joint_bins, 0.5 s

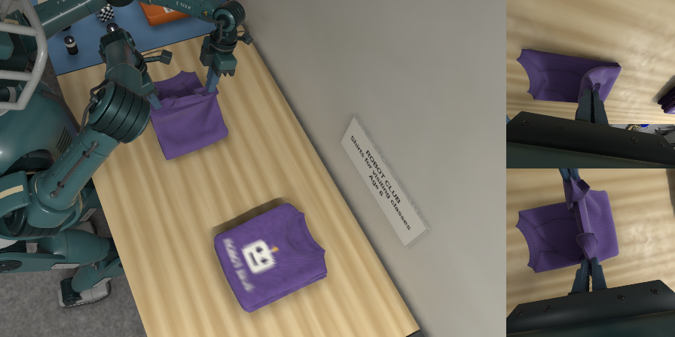R joints 138 -2 -114 106 -62 70 87, 361 33 129, 28 -16 -95, 6 -98 18, 6. L joints 103 13 -96 60 -59 97 -129, 513 41 130, -27 -18 -95, 7 -98 17, 3. Torso joints 257. Base. Camera 251 -679 1134, 25 40 -88, 93 -36 10

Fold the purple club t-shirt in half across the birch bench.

128 128 128 128 128 128 128 12 128 128 128 128 128 128 128 0 128 128 132 128
